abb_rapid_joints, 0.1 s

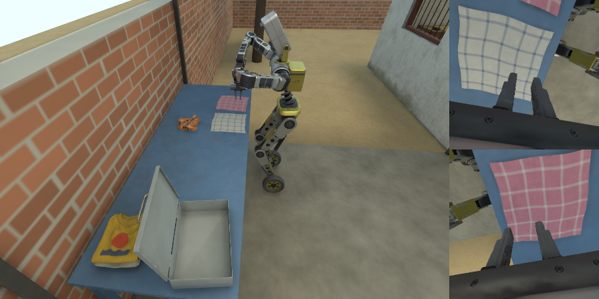R joints 117 38 -113 124 -75 74 -10, 341 -119 193, 0 0 -100, 100 0 0, 36. L joints 110 40 -106 124 102 -80 -9, 340 122 193, -1 0 -100, -100 0 1, 24. Torso joints 398. Base. Camera 274 1688 1013, 8 -76 -65, -99 -10 -1
T_ROB_R: MoveAbsJ [116.8,37.7,-112.7,124.2,-75.3,73.9,-9.7], vmax, fine, tool0;
T_ROB_R: g_MoveTo 35.6;
T_ROB_L: MoveAbsJ [110.4,40.1,-105.7,124.3,101.9,-79.6,-8.8], vmax, fine, tool0;
T_ROB_L: g_MoveTo 23.6;
Set_torso [398.0];
Set_base [0.0,0.0,0.0];

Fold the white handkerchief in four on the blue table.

T_ROB_R: MoveAbsJ [116.8,37.8,-112.7,124.3,-75.4,73.9,-9.6], vmax, fine, tool0;
T_ROB_L: MoveAbsJ [110.4,40.0,-105.7,124.3,102.0,-79.7,-8.8], vmax, fine, tool0;
Set_base [0.0,0.0,6.1];
